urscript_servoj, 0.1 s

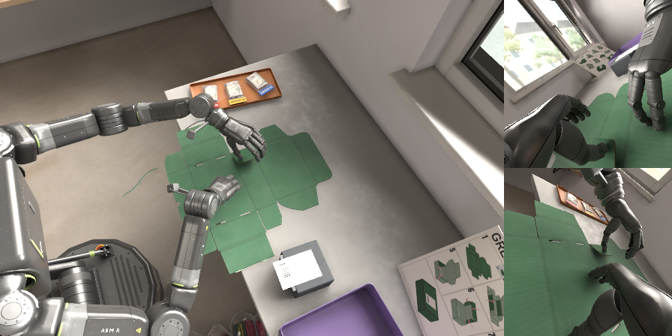R joints 71 22 -53 92 52 -74 12, 595 -28 774, 3 2 -100, 74 67 3, 96, tips 17 -14 122, 21 106 124, 4 111 124, -13 107 122, -28 104 102. L joints 76 20 -46 58 90 -48 -43, 733 57 816, 28 -39 -88, -51 72 -48, 56, tips 25 -13 125, 21 -84 125, 4 -85 125, -12 -86 122, -28 -87 109. Torso joints 147. Base. Camera 480 -507 1817, 21 45 -87, 92 -40 1
servoj([1.2436, 0.3904, -0.9270, 1.6100, 0.8997, -1.2923, 0.2042]) # right
rq_move(0) # right
set_thumb([0.017, -0.014, 0.122]) # right
set_index([0.021, 0.106, 0.124]) # right
set_middle([0.004, 0.111, 0.124]) # right
set_ring([-0.013, 0.107, 0.122]) # right
set_little([-0.028, 0.104, 0.102]) # right
servoj([1.3292, 0.3470, -0.7979, 1.0068, 1.5628, -0.8339, -0.7532]) # left
rq_move(105) # left
set_thumb([0.025, -0.013, 0.125]) # left
set_index([0.021, -0.084, 0.125]) # left
set_middle([0.004, -0.085, 0.125]) # left
set_ring([-0.012, -0.086, 0.122]) # left
set_little([-0.028, -0.087, 0.109]) # left
set_torso([0.147])
set_base([0.000, 0.000, 0.0000])

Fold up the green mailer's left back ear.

servoj([1.2262, 0.3885, -0.9406, 1.5907, 0.9042, -1.2842, 0.1871]) # right
rq_move(9) # right
set_thumb([0.015, 0.001, 0.126]) # right
set_middle([0.006, 0.096, 0.128]) # right
servoj([1.3416, 0.3194, -0.8240, 0.9690, 1.5325, -0.8399, -0.7412]) # left
rq_move(92) # left
set_thumb([0.020, -0.008, 0.125]) # left
set_index([0.021, -0.085, 0.125]) # left
set_ring([-0.012, -0.085, 0.122]) # left
set_torso([0.146])
set_base([0.000, 0.000, -0.0005])
